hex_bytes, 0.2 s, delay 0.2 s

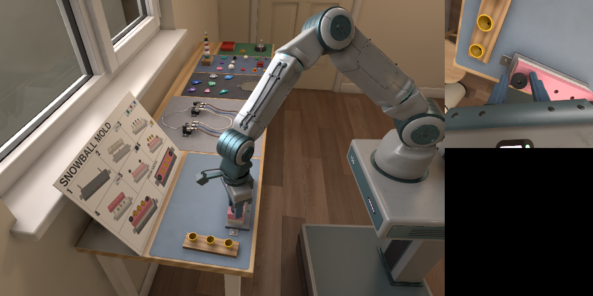R 19 667 528, 0 100 0, -33 0 94, 36. Base. Camera 740, -2 64 76, 100 3 0

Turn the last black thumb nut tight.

8058018017FE8007F2AC2800800800
